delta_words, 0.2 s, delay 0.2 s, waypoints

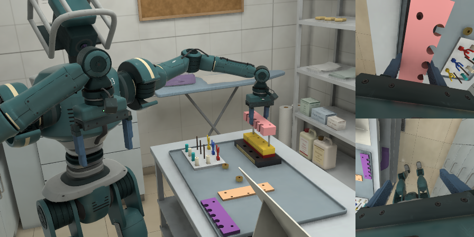R -186 344 776, 0 100 0, -75 0 -66, 110. L 314 563 1507, -5 100 3, -97 -5 -25, 55. Base. Camera 1573, -2 33 94, 100 6 0

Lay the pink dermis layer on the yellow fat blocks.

R up 1 L down 4 tipaway 0 close 8 B500500500
